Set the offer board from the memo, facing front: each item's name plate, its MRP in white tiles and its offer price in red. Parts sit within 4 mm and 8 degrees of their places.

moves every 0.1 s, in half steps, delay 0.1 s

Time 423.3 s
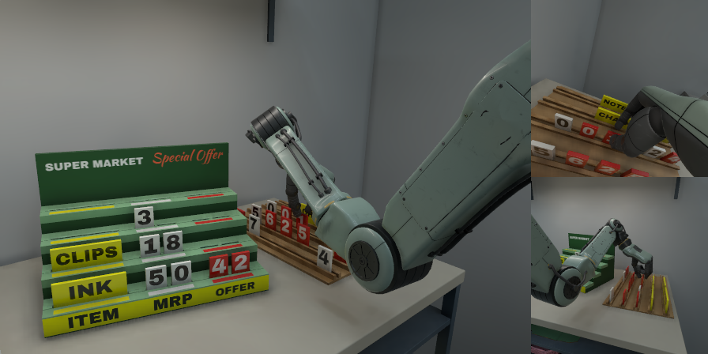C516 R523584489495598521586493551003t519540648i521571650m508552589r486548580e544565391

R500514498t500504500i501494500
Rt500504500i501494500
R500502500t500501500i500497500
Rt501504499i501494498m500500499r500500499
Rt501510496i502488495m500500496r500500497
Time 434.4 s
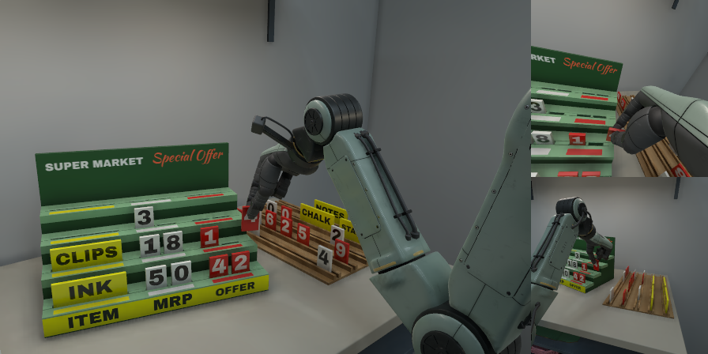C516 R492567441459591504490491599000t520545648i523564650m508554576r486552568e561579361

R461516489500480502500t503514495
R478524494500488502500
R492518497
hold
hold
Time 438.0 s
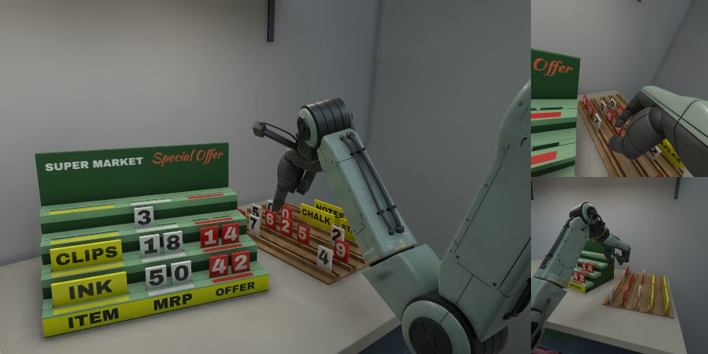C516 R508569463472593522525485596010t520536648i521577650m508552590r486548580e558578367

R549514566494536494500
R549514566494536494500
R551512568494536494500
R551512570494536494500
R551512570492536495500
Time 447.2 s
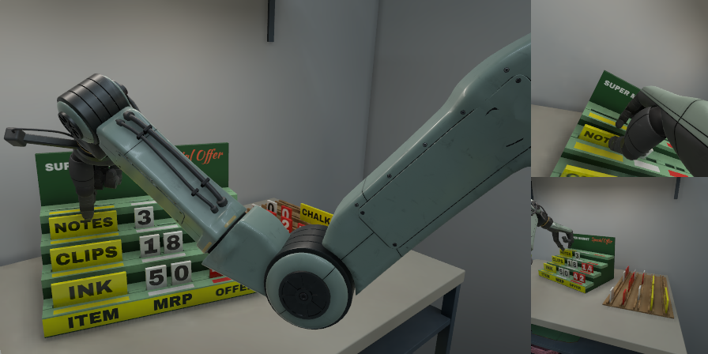C516 R423560426481596522481474595011t520534649i521576650m508552581r486549575e513560364

R589492548492526503500t500501500m499502504r500500503
R591496549492528505500m499500503
R591498549492528505500m500500503
R591498551492528503500m500500502
R588498552494530506500
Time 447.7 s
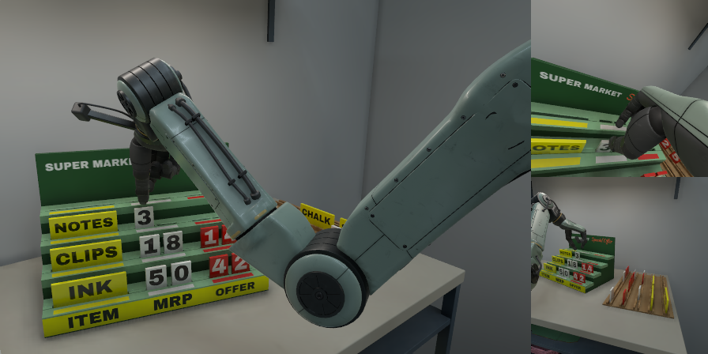C516 R447558439481596520506481598010t519535649i521577650m508552588r486549579e520563369

R588498554494530506500
R586498558494528506500
R582498562493528508500
R580502566493528508500
R575504570495528508500
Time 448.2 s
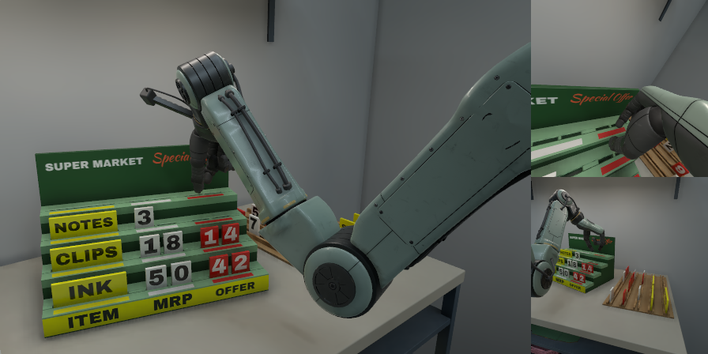C516 R471557454479596518534490594010t519536649i521577650m508552589r486549579e528565377

R569508575495530508500
R563516579495528508500
R556524580497528508500
R550528582499528508500
R544532585499526508500
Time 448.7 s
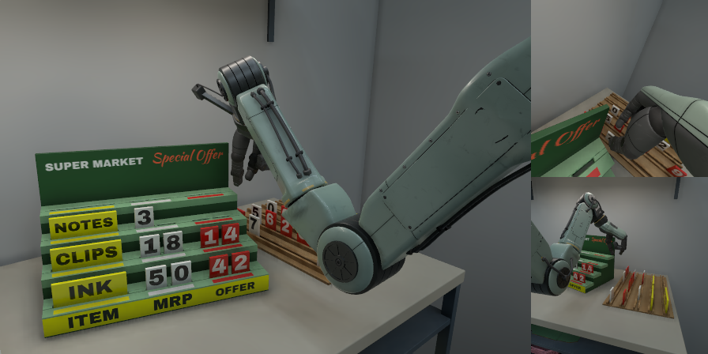C516 R489561475476595519558498581010t519536649i521577650m508552589r486549579e533563388

R540538585499526508500
R538540585499526508500
R538542583501526508500
R535544577501524508500
R527548566501520508500
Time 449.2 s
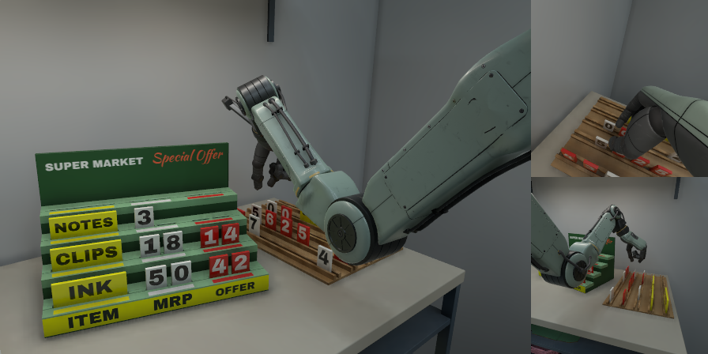C516 R501571499474594524577505564010t519536649i521577650m508552589r486549579e537557399

R517544543502514506500
R509536521502508502500
R501518508
hold
R498500500
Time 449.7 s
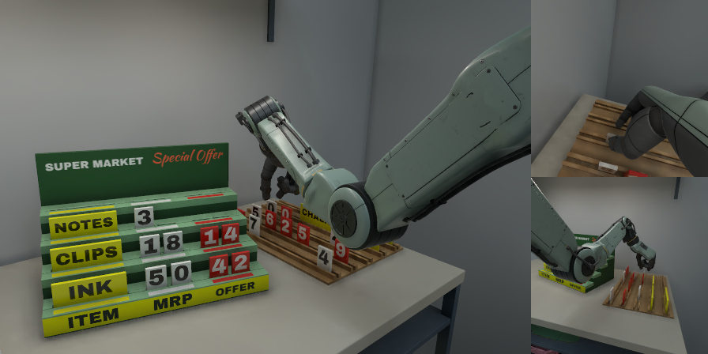C516 R505581510474593527583508555010t519536649i521577650m508552589r486549579e538555404

hold
hold
hold
hold
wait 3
R500508500t500502500i500497500
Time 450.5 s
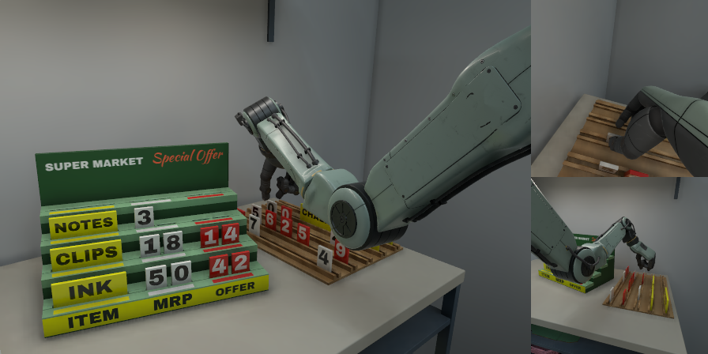C516 R505582510474592527583508555010t519536649i521577650m508552589r486549579e538555404

R500518498t500505500i501495500
R500522498500500502500i501495500
R500520500t500504500i501495500
R502518500t500504500i500495500
R502514500t500504500i500495500
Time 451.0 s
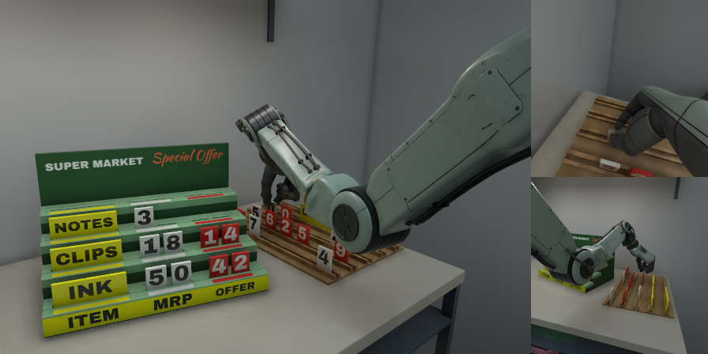C516 R505586510473592527583508555002t520541649i522570650m508552589r486549579e539556403

R500508500t500504500i501495500
Rt500504500i501495500
Rt500502499i500497499
Rt501507497i501492497m500500498r500500498
Rt501513495i502487494m500500496r500500496
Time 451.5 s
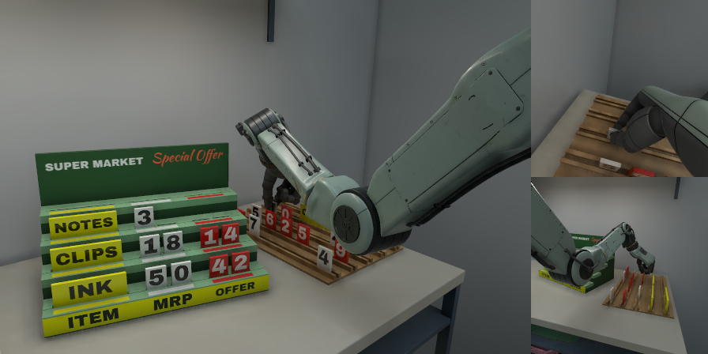C516 R505588510473592527583508555000t520544649i522566651m508552589r486549579e539556402

R500498500t501515495i502486494
R500482496502498500500m500500496r500500497
R497464490502496500500m500500496r500500497
R492444475500486498500m500500496r500501497
R485430459502478498500m500500496r500501497
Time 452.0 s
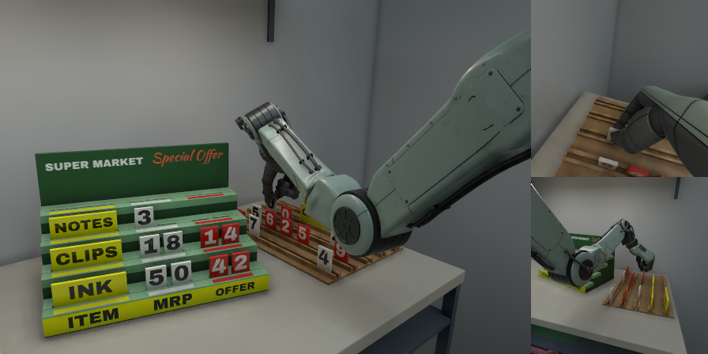C516 R504582508472592527582508557000t519545648i522565650m508553583r486549573e539557402

R478428442504470498500t502514496m500500496r500501497
R473432432504466496500
R471434428504464496500m500500497r500501497
R467438425502464498500
R463444423502464498500m500501498r500501498
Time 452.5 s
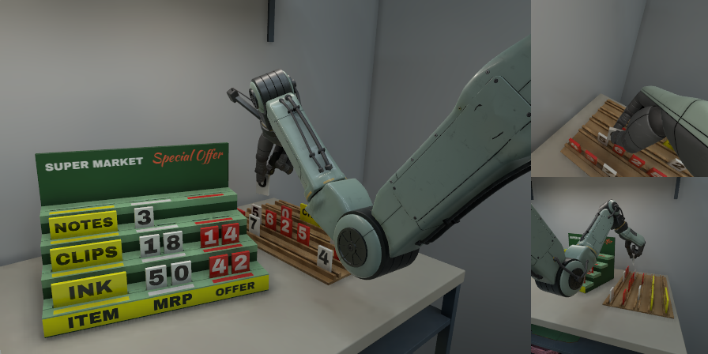C516 R498563491467592522561503579000t520546648i522565650m508553577r486551569e540562395

R460450421502462498500
R453456422504462498500
R449464422504464498500
R445478422502464500500
R439488425502462500500
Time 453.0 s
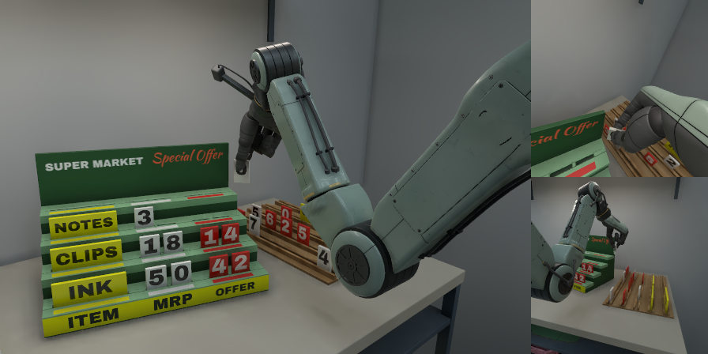C516 R485551469463592514531498595000t520546648i522565650m508554576r486551568e538565388

R433498427504462500500
R429508429504464500500
R424516434504464502500
R422524440504464502500
R426532447504466502500
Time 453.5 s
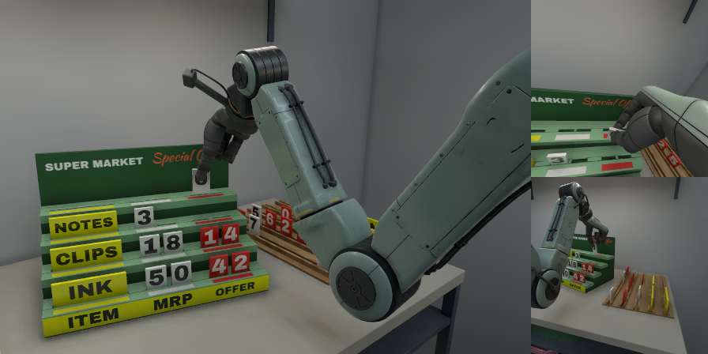C516 R466552449460591505497494600000t520546648i522565650m508554576r486551568e536568379

R433536453502468502500
R454538469502478502500
R477534486502490502500
R490522495500496502500
hold
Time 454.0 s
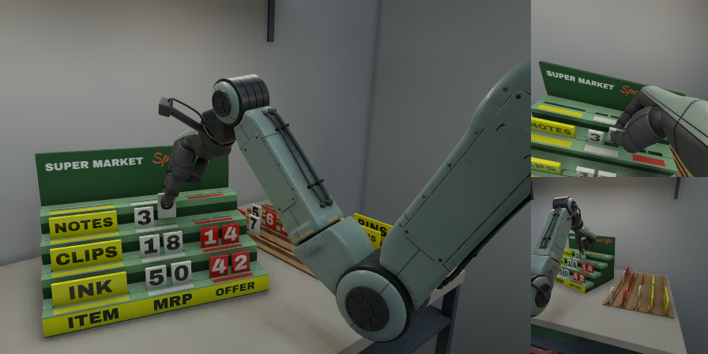C516 R453561440459591499477491597000t520546648i522565650m508554576r486551568e538571373

hold
hold
R500500500496498498500
R500500500488494493500
R500502502488494493500
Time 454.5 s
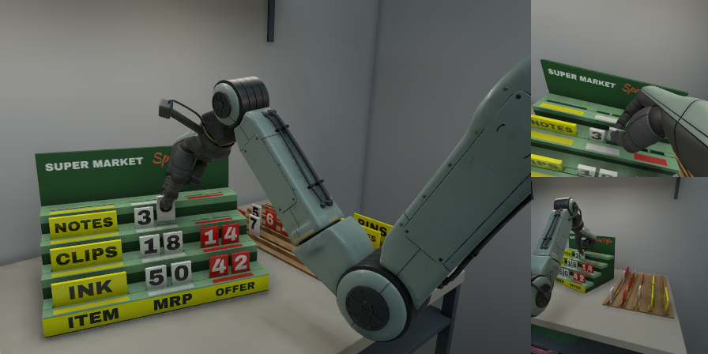C516 R453562440460591495475494597000t520546648i522565650m508554576r486551568e538571373

R500506502494496498500
R502508500
R502510500
R500510500
R500510500
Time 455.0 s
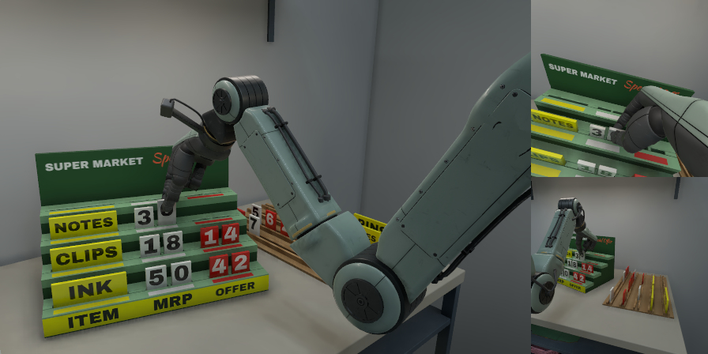C516 R453564440462592491473498596000t520546648i522565650m508554576r486551568e537570375

R500512500
R500512500
R500508500
R500504500
hold
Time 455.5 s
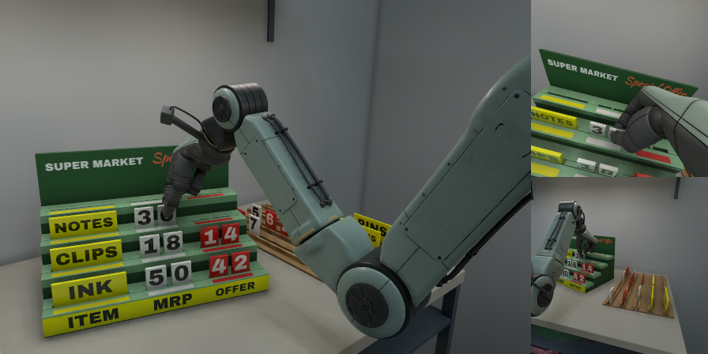C516 R453567440462592491473498596000t520546648i522565650m508554576r486551568e538571374

Rt503513495i502486495
hold
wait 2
R502500500
hold
hold
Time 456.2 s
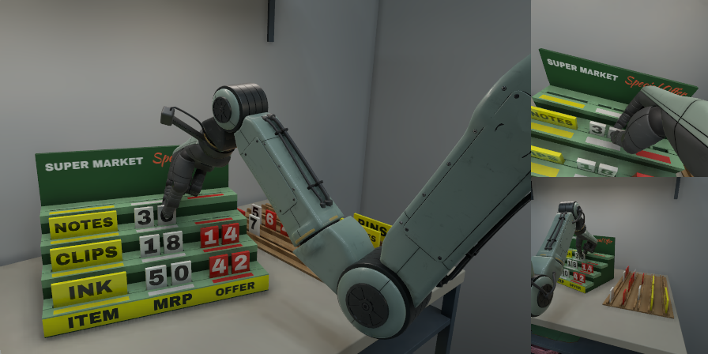C516 R453567440462592491473498596000t520546648i522565650m508554576r486551568e538571374

hold
R500500498506500502500t501507498i501492498
R500500496512500505500t500501500i500499500
R502500496514500507500t500499500i500501500
R502500498514500507500
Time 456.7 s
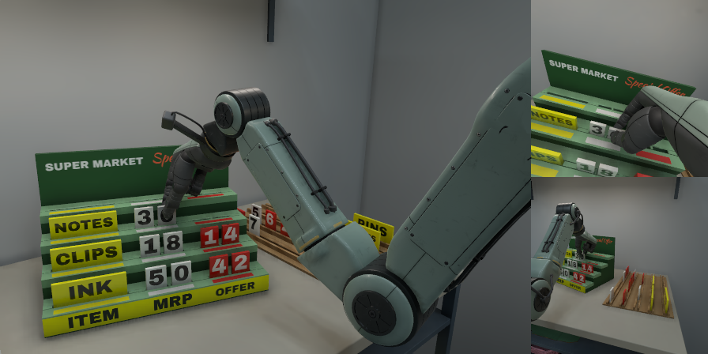C516 R453567439460591496473492596000t520545648i522566651m508554576r486551568e540572372

R500498498510500505500t500499499i500501499
R500494498506500502500t500499500
R500486500t500496500i499504500
R502478502t500491500i498509500m500498504r500498505
R510470505500506500500t500493500i499508500m500499509r500497508
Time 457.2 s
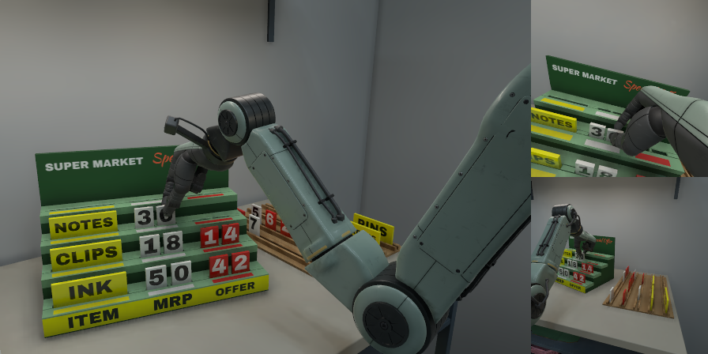C516 R453564439457590502473485595001t519541648i521570650m508554576r486551568e543574369

R521470512498512500500t500496501m500499508r500497508
R537478521498520500500m500500503r500499506
R552488530498528498500m500500503r500500504
R560496532496532498500
R564500535496534498500m500500503
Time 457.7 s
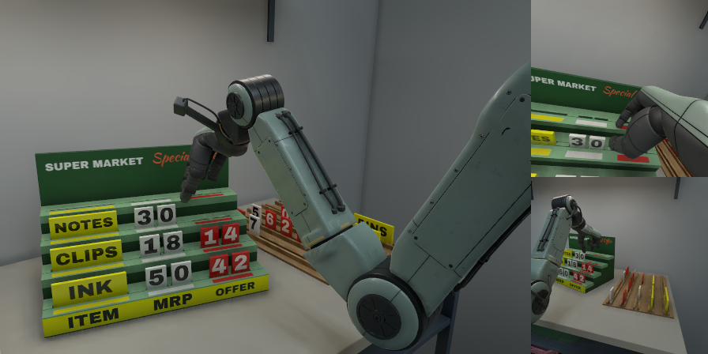C516 R463559445458590508491487599010t519536649i521576650m508552585r486548579e541573371

R564500537498536498500m500500503r500500501
R562498536498536500500
R562500536496536500500m500501502
R562506536496536500500
R560512536496536500500
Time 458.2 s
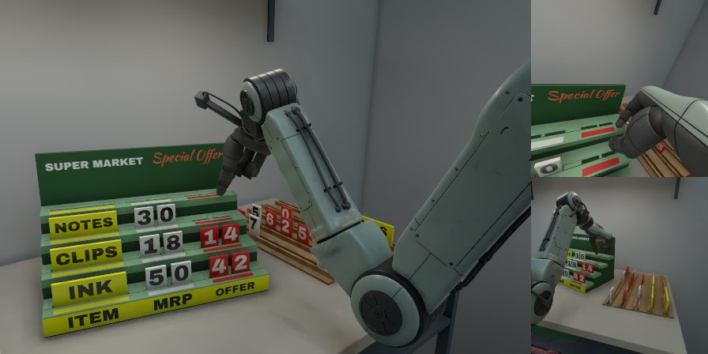C516 R482559457463591520528491596010t519536649i521576650m508552589r486548580e543573373

R558518536496536498500
R555522538498534498500
R553528538498534500500
R551534540496536502500
R549536542496536502500
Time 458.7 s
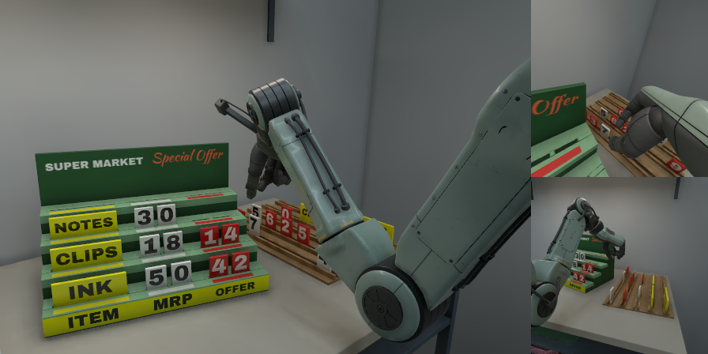C516 R497565466469591527555494583010t519536649i521576650m508553590r486548580e545573375

R547536541498534500500
R547534539498534500500
R545536537498534502500
R540540535498530502500
R526540524498520500500
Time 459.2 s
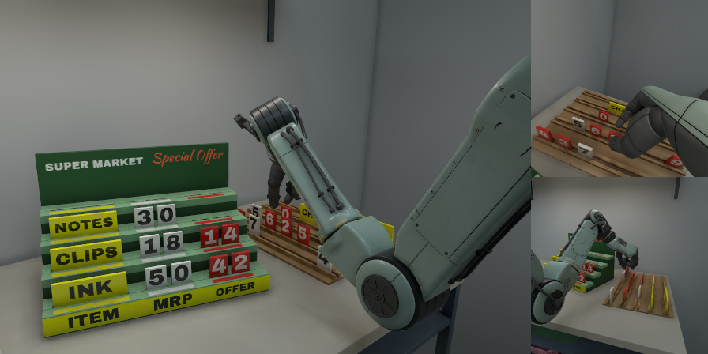C516 R510575478478592533579497561010t519536649i521576650m508553590r486548580e546571379

R513534511500512500500
R506520502
hold
hold
hold
R500510502t500503500
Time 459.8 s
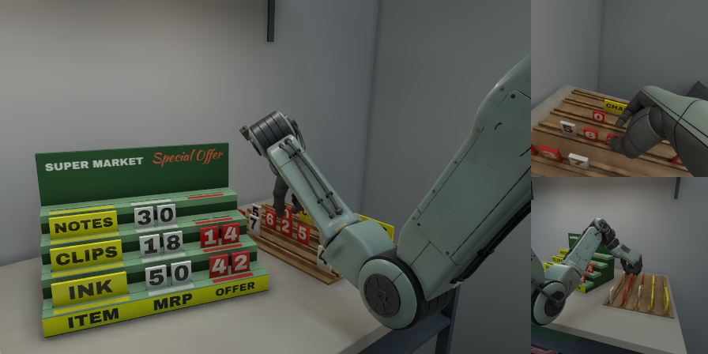C516 R513581480480592534584498555010t519536649i521576650m508553590r486548580e547572380

R500518502t500506500i500496501
R500522500t500506500
R500520500t500506500i501495500
R500516500500500498500t500505500i501494500
R500512500t500505500i501493500
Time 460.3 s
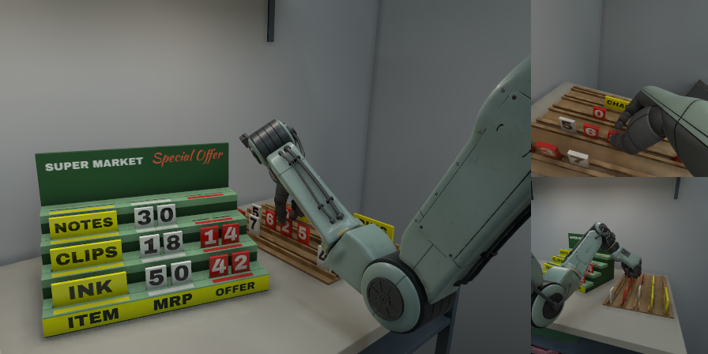C516 R513586481480592534583498555001t520542649i521572651m508553590r486548580e548572379

R498508500t500505500i501493500
Ri501494500
R500502500t500506497i501493497m500500499r500500499
Rt501512496i502487495m500499496r500500497
Rt502517493i503485493r500500496
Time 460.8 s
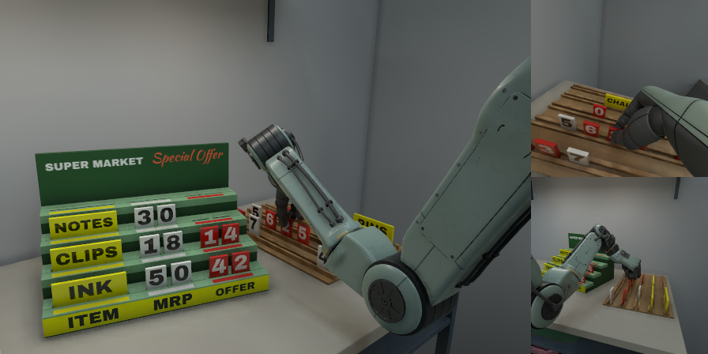C516 R513588480481592534583497555000t520545650i522566651m508553589r486548580e548572378

R500498500500498500500t502519493i502488494m500500496
R498484498500496500500m500500496r500500496
R494468494500494500500t502515495i502485494m500500496
R483456481502484500500m500500496r500501497
R474452470502474500500m500500496r500501497
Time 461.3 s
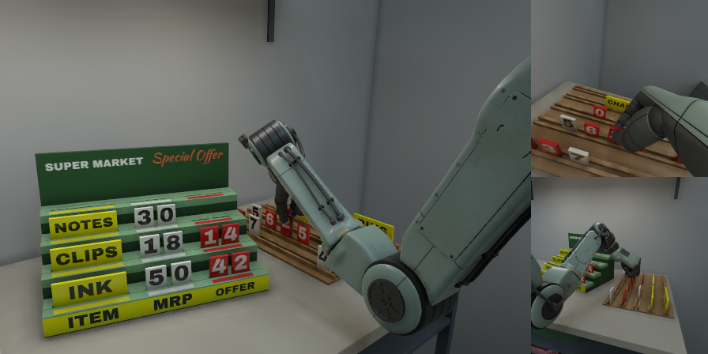C516 R512584480480592534582497557000t519548648i522567650m508552583r486548573e548572378

R471454464500468498500
R471456462500466498500m500500497r500501497
R469458462500464500500
R467456462502464500500m500501498r500501498
R467456464502464500500
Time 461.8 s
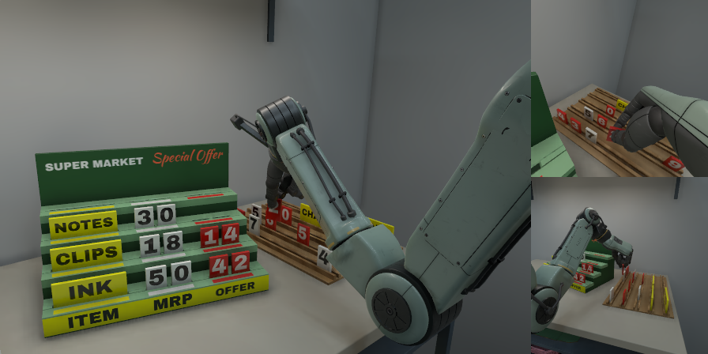C516 R504572470472592527561495579000t519547648i523567651m508552577r486550569e549574375

R467460464500466500500m500502499r500502499
R464464465500466500500
R460468467502464500500
R456474469502464500500
R454480471500466502500
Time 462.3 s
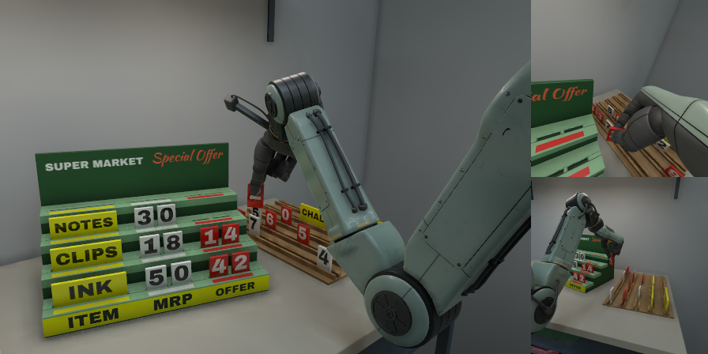C516 R494561459465592518531493595000t520547648i523567651m508554576r486552568e548574374

R450488474500466502500
R445494478502464500500
R443496478502464500500
R443496478502466502500
R449502478500468502500
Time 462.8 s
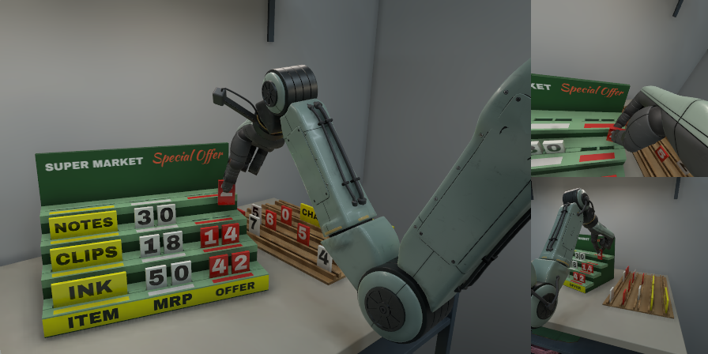C516 R479557452461592507498492600000t520547648i523567651m508554576r486552568e545573375

R457510483500474502500
R471520488500482502500
R484526493500490502500
R496518498500496502500
Rt504514495
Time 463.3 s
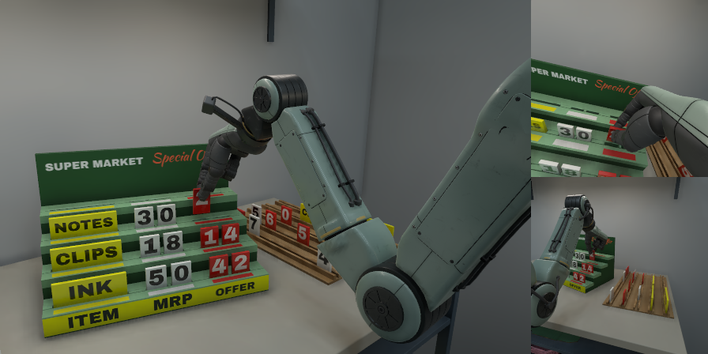C516 R469561447459591498477491597000t520547648i523567651m508554576r486552568e545573375

hold
R500500500
hold
R500502496502498500500
R503506492506494500500
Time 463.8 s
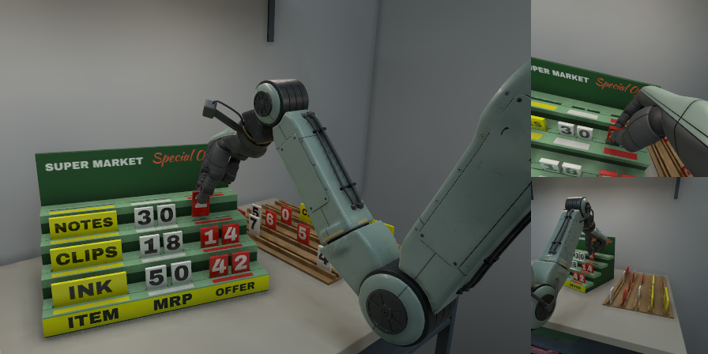C516 R469562447459591498477491597000t520547648i523567651m508554576r486552568e546573374

R502508494
R500510498
R500512500
R500512500
R500512500
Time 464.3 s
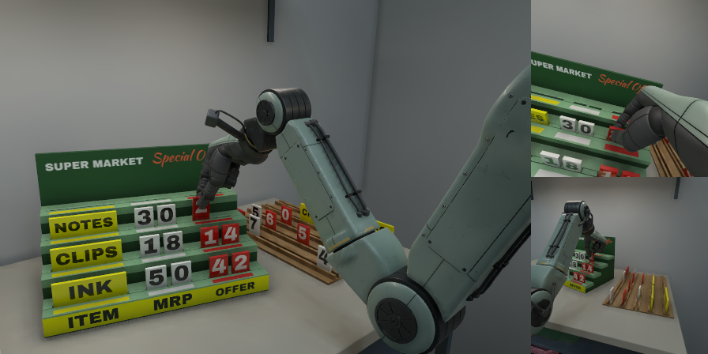C516 R469565446459591500474489596000t520547648i523567651m508554576r486552568e548575372

R500510500
R500506500
R500504500
hold
R500500500
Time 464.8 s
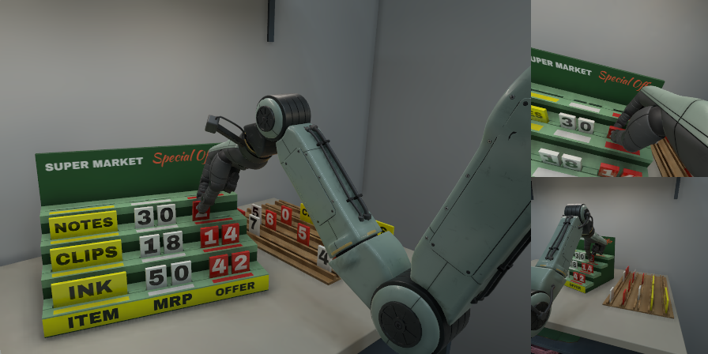C516 R469567446459591500474489596000t520547648i523567651m508554576r486552568e549575370

Rt503513496
R500500500504500502500t502506498i501492497
R500500498510500505500t500500499i500501500
R502500496514500507500t500499500
R502498496516500507500
R500498498514500505500t500499500i500500499
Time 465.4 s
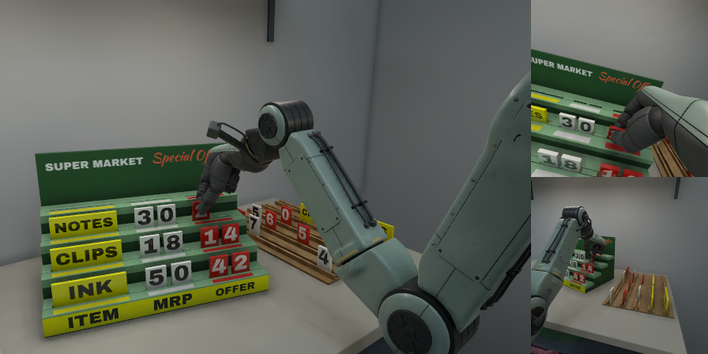C516 R469567446456590505475482595000t520546648i523568651m508554576r486552568e552577367

R500498498508500503500t500499500i500501500
R500492500504500502500t500495500i499506500m500500501r500499501
R500482500t500490500i498509500m500498505r500498505
R506472504498504500500t500492500m500496507r500499506
R511464511496508498500i499503499m500500506r500499507
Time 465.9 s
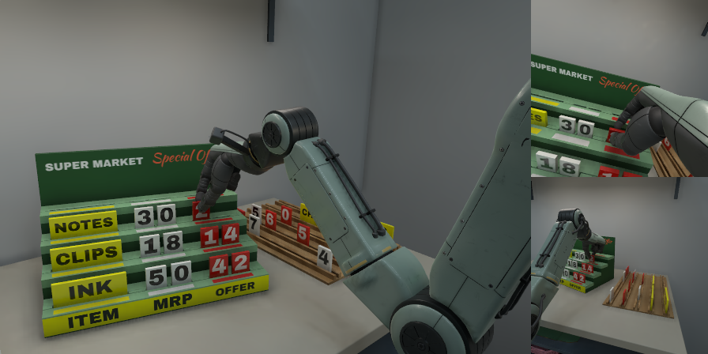C516 R469564446453588512475474593005t520540648i522574650m508554578r486551570e554578365

R521468522494516494500m500501505r500499506
R530478532493526491500m500501506r500498505
R535488541491532489500m500499504
R539494547489534489500m499500503
R536498551487534489500
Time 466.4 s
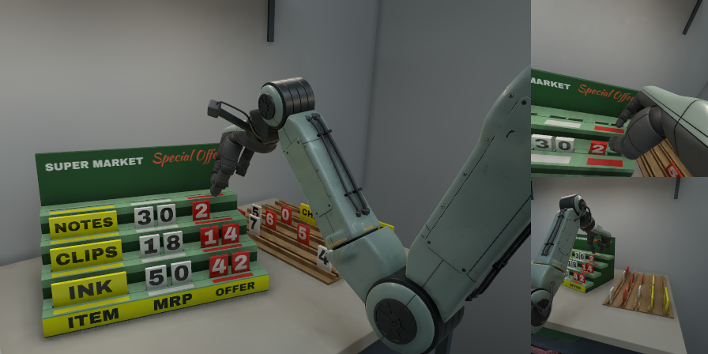C516 R477557454462591514495482598010t520536648i521577650m508552588r486548579e545573374

R534500557487534491500r500500501
R530504560487534491500m500500501
R528508562487534491500
R522512564486534493500
R515514567486534495500
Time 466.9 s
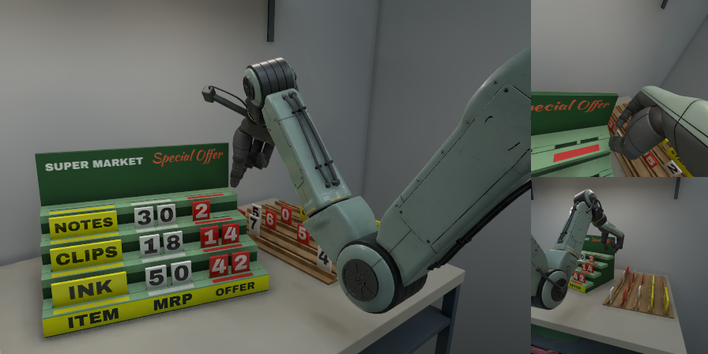C516 R485559469473595513524494597010t520536648i521577650m508552589r486548580e539567385

R507518567486534495500
R501522566486534495500
R491524564486532497500
R482524559486532499500
R478526553488530499500
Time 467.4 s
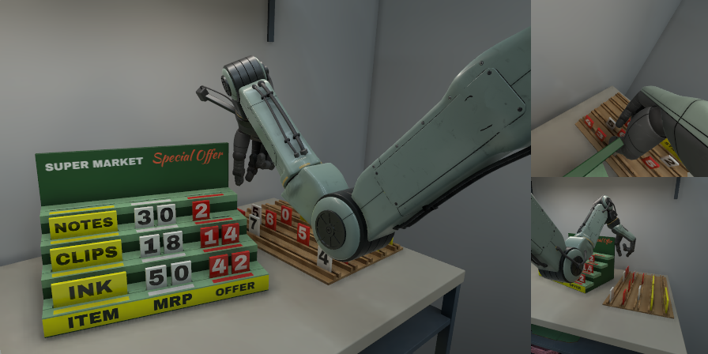C516 R487564487480598506553506584010t520536648i521577650m508552589r486548580e531555399

R475526544490528499500
R473526540492526501500
R475526534494524502500
R478528529494520502500
R478530527494518502500
